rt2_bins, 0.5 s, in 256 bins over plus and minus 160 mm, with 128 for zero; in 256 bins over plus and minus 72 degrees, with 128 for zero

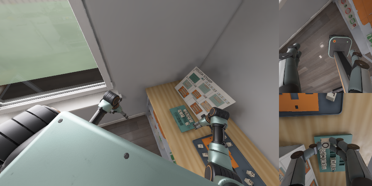R 498 -313 95, 0 0 -100, -63 78 0, 17, tips 0 -18 145, 12 17 146, -12 17 146. L 322 290 154, 0 0 -100, 0 -100 0, 126, tips 0 75 145, 12 -74 147, -12 -74 147. Base. Camera 120 28 844, 54 23 -81, 39 -92 0

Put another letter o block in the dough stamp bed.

0 153 177 116 128 128 130 251 128 128 128 128 128 128 128 128 128 128 128 128 128 128 128 0 128 128 128 128 128 128 128 128 128 128 128 128
